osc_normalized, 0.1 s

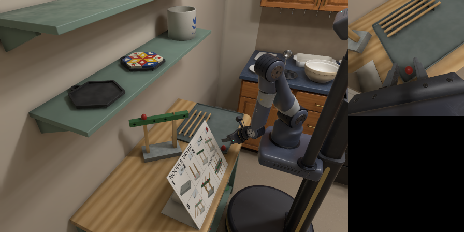R 357 98 941, 68 -27 -68, -36 -93 1, 37. Base. Camera 142 1182 1865, 37 -73 -58, -90 -44 -2

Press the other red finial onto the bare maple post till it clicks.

[0.000, 0.000, 0.000, 0.000, 0.000, 0.000, 0.32, 0.000, 0.000, 0.000]
